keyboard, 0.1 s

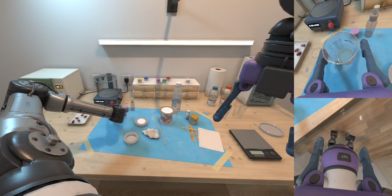R 195 167 185, 0 100 0, 69 0 -73, 100. L -179 463 670, -20 49 85, 97 0 23, 92. Camera 520, 0 48 88, 100 0 0

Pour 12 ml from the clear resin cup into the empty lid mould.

L> x33
